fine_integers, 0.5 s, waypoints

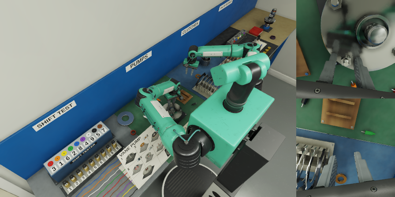R 558 -438 199, 0 0 -100, 92 40 0, 32. L 511 -190 74, 0 1 -100, 30 95 1, 32. Base. Camera -68 572 1273, 48 -42 -77, -68 -73 -2
55776,-43771,19940,-17192,-26255,-43,3170,51114,-19040,7444,-4794,-31015,-150,3183,0,0,0

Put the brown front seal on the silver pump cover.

55759,-43732,19971,-17191,-26259,-41,3170,51193,-19015,11304,-4787,-31021,-149,3183,8,-19,-2
